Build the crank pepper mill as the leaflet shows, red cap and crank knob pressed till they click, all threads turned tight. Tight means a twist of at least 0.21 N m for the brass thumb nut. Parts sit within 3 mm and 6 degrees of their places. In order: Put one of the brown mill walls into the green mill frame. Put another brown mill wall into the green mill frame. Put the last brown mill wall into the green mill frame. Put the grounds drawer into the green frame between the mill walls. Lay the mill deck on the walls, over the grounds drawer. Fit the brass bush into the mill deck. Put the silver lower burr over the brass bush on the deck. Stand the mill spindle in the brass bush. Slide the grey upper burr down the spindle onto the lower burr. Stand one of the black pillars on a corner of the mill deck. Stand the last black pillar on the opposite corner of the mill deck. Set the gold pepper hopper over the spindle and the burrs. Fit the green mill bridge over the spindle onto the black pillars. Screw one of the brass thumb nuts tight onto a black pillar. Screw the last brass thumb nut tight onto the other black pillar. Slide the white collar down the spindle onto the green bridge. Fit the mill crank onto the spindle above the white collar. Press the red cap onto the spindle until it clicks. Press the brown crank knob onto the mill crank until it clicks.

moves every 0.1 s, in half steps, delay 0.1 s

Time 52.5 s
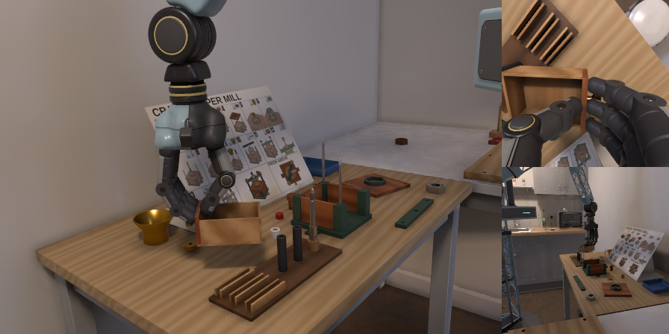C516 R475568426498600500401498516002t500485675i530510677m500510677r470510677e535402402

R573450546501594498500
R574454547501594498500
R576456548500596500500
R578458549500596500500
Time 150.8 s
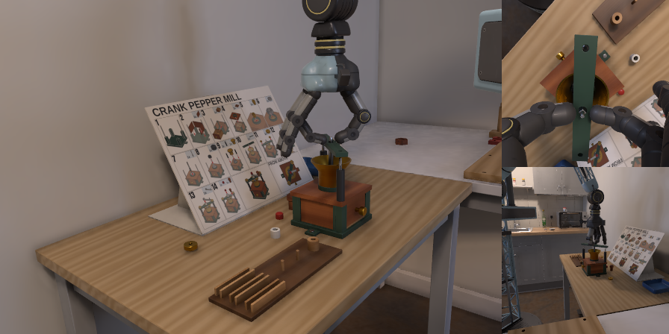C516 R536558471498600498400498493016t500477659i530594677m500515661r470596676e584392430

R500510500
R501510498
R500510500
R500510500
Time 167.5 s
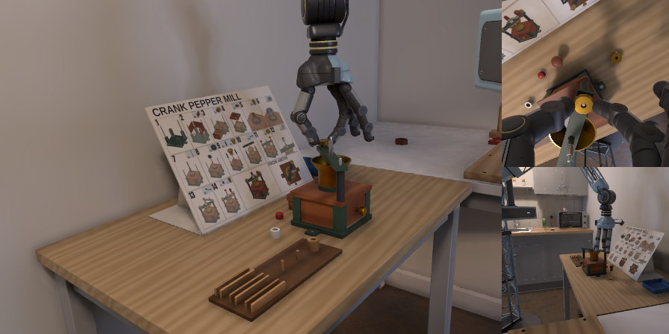C516 R536559490499600500598501519022t500474675i530594676m500519678r470595677e545402414

R498498499500600500500
R498500499500598500500
R497500501500598500500
R497500501500598500500
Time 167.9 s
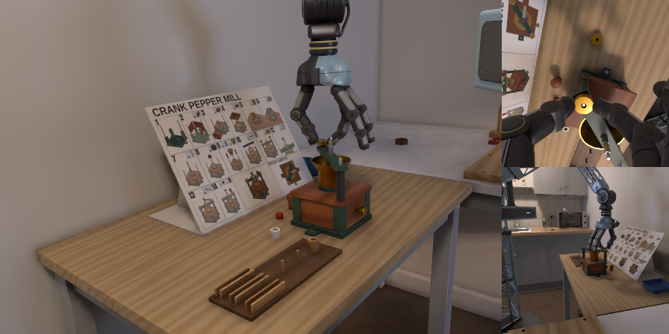C516 R536559490499600500581501441022t500474675i530594676m500519678r470595677e534408407

R499498502500596500500
R499498502500586500500
R499500502500552500500m500484493
hold
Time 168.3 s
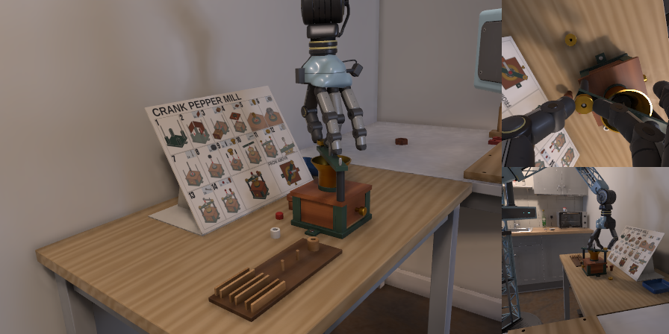C516 R535558490499600500529501404022t500475675i530594676m500519678r470595677e528412403

hold
R500500500500500500500
hold
hold
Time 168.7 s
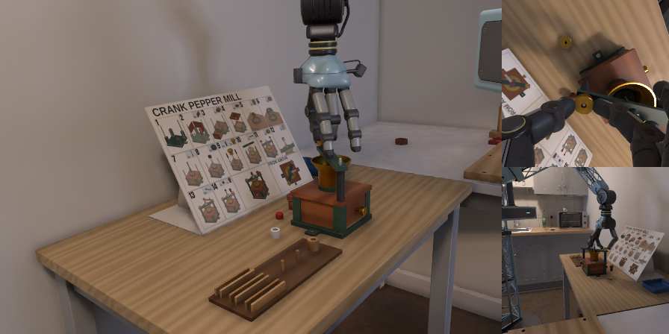C516 R535559490499600501526501403022t500475675i530594676m500519678r470595677e528412403

hold
hold
R500500500500500500500
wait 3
R502498501500494500500t500504499m500490496
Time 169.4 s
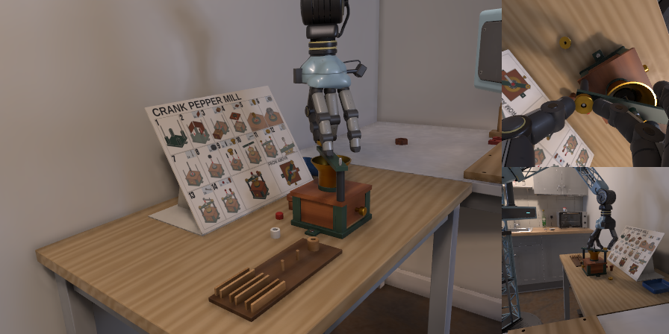C516 R535559490499600501525501403021t500475675i530594676m500519678r470595677e527412403

R501498503498488499500t500501500m500497499
R501498503498476499500t500499500m500501500
R502498501500462500500
R503498499500438500500t500498500
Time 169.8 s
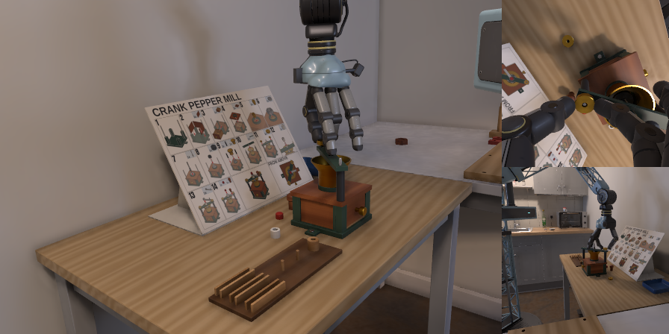C516 R535558490500600500536500407024t500474675i530594676m500522678r470595677e528412404

R503500499500416500500t500498500m500500499
R502500501500404500500t500497500i500502499m500502500r500502499
R502500501500400500500t500498500
R500500500500400500500m500502500
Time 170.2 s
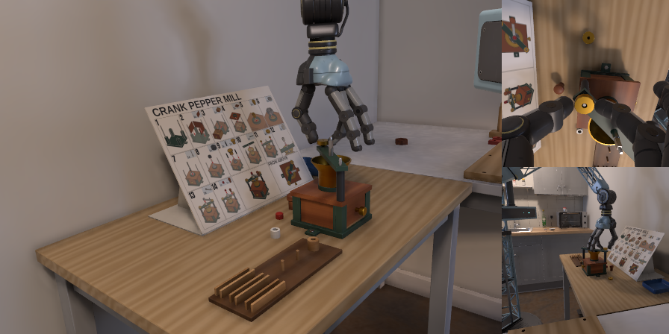C516 R536558490500600500583500444028t500472675i530595676m500523678r470595676e535407408

R500500500500400500500i500509496m500503500r500509495e539480524
R500498500499400502500i500518490m500503500r500517490
R501500498499400502500t500500501i500518490r500519489
R502500501500398500500i500516490r500518488
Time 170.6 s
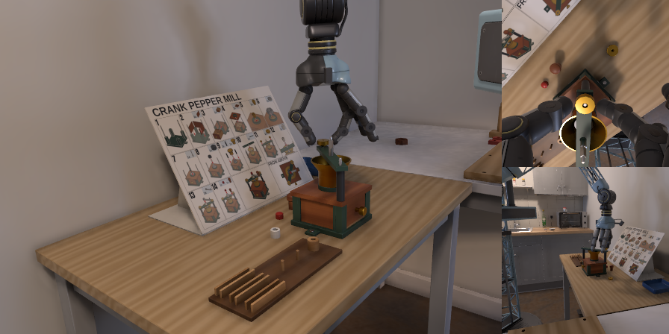C516 R535558490500600500599500514031t500471675i530607670m500526678r470607670e544402413

R500500500500396500500i500512491r500513490
R498498499499394502500i500509492r500508493
R500498500499392502500i500506495r500505495
R502500501500392500500i500504497
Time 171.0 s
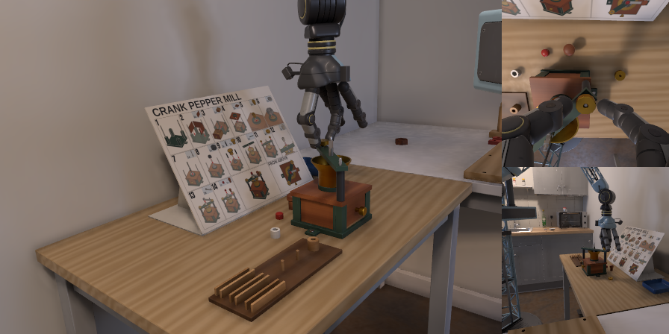C516 R535558490500600500561500579032t500471676i530621659m500526678r470622659e554399419

R501500498500392500500
R498500499499390502500r500501499
R500498500499388502500
R502500501499386502500r500501500
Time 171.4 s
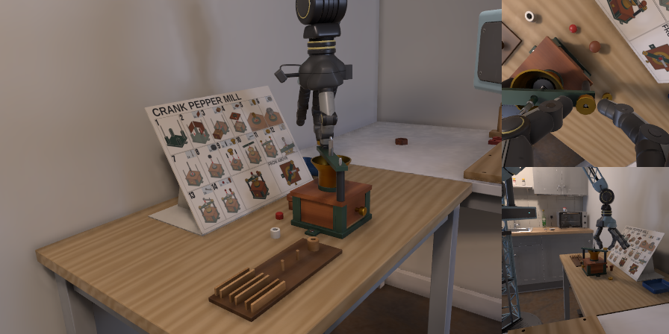C516 R535558490500600500484500599032t500471676i530625657m500526678r470624657e564397425

R500500500500386500500
R501500498500386500500
R501498498499386502500
R501500498499388502500e547504527
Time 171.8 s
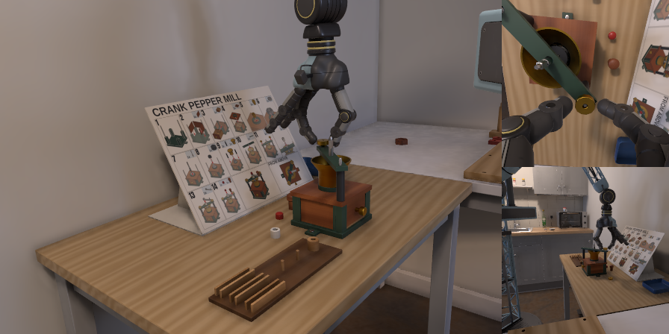C516 R535558490500600500416500554032t500471676i530624657m500526678r470625657e575397431

R500500500502390501500
R498500499500392500500
R500500500500392500500
R503500502499394502500
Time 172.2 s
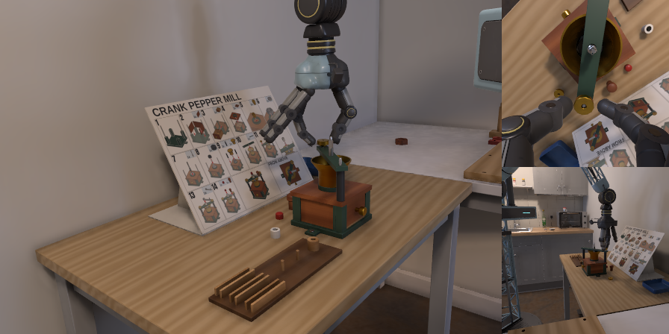C516 R535558490500600500403500476032t500471676i530624657m500526678r470625657e585398436

R503500499499394502500
R500500500500396500500
R501502498500398500500
R500500500500400500500
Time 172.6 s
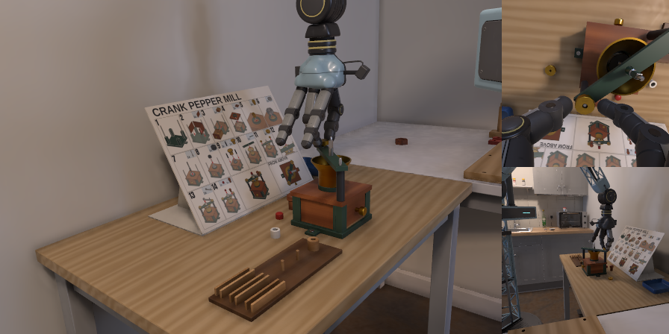C516 R535558489500600500456499410032t500471676i530624657m500526678r470625657e598403443

R500498500500400500500
R500500500499402502500
R500502500499402502500
R503502499502402501500
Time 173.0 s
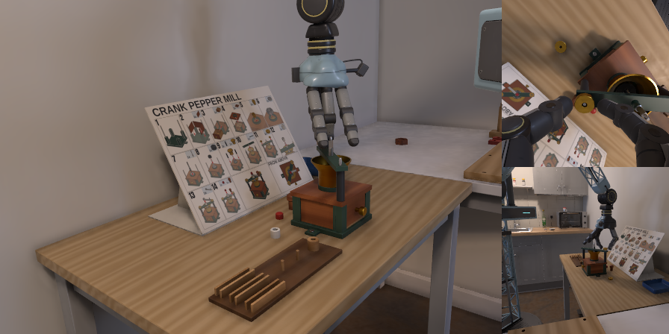C516 R535558490500600499518499402032t500471676i530624657m500526678r470625657e605407447

R501500498502404501500
R501500498500432500500
hold
R499500502500496500500
